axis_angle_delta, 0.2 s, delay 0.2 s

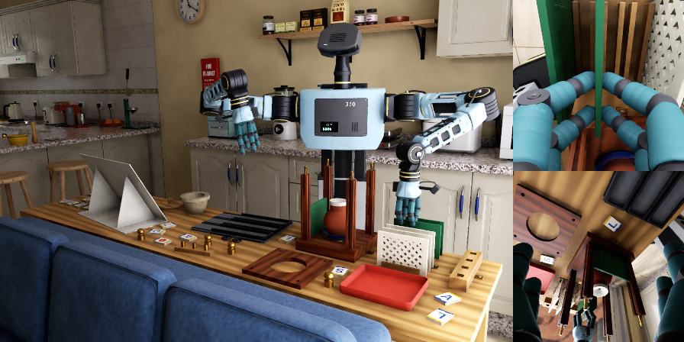R 409 -274 340, -3 21 -98, -99 -16 0, 112, tips 19 -66 131, 19 66 131, -19 66 131, -19 -66 131. L 396 233 107, 0 0 -100, 94 -35 0, 1, tips 18 8 130, 19 -9 131, -19 -9 131, -19 8 131. Base. Camera 1811 119 556, -95 -25 -20, -25 97 -2

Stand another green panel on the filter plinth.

right position: 0.0 0.0 0.0; thumb: 0.0 0.0 0.0; index: 0.0 0.0 0.0; ring: 0.0 0.0 0.0
left position: -0.2 -1.8 5.8; rotation: -0.86 0.51 0.01 0.5; gripper: 0.0; thumb: 0.0 -1.2 -0.5; index: 0.0 1.8 -0.9; middle: 0.0 1.9 -0.9; ring: 0.0 -1.7 -0.9
